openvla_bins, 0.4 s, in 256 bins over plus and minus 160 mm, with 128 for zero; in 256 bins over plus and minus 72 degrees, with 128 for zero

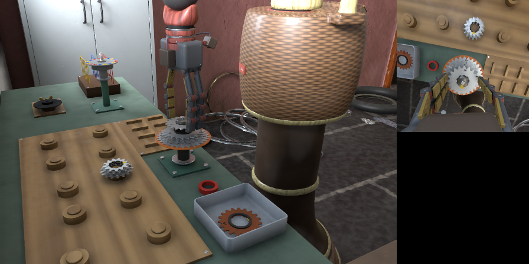R -37 -35 806, 0 91 41, -64 -32 70, 79. Camera 421, 0 -91 -41

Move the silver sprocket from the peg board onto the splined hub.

128 140 133 128 128 128 131
